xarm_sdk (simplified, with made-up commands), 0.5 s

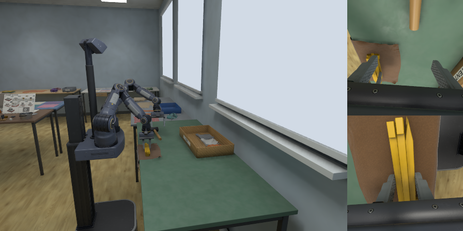R 347 -48 40, 0 0 -100, -100 0 0, 35. L 464 170 141, 0 -39 -92, 100 1 -1, 100. Base. Camera 260 -1587 688, 19 95 -25, 98 -19 0
right.set_servo_cartesian([347.4, -48.1, 40.2, 180.0, -0.1, -89.8])
right.set_gripper_position(272)
left.set_servo_cartesian([463.8, 170.4, 141.4, -179.6, 22.9, 90.7])
left.set_gripper_position(773)
base.move(0.0, 0.0, 0.0)

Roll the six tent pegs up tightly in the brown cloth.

right.set_servo_cartesian([347.3, -47.8, 34.2, 180.0, -0.1, -89.8])
right.set_gripper_position(236)
